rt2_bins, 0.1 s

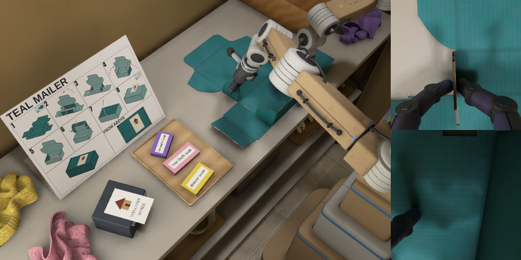R 430 -26 17, 2 19 -98, -100 2 -2, 83, tips 0 -50 145, 0 49 146. L 560 102 55, 30 0 -95, 1 -100 0, 0, tips 0 7 147, 0 -10 148. Base. Camera 6 889 1150, 39 -43 -81, -73 -69 1

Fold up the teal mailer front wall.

0 128 128 128 128 128 128 118 128 128 128 128 128 128 127 129 129 128 128 128 255 128 120 125 128 139 124 128 128 128
